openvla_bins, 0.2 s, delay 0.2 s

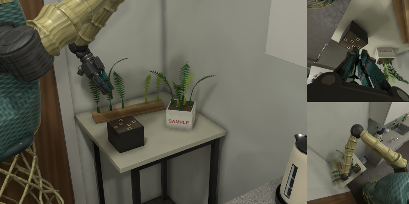R -209 -59 1611, 53 84 15, 55 -47 69, 11. Base. Camera 893, -3 -90 -44

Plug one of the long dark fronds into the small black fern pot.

125 130 125 130 164 149 0 128 128 128
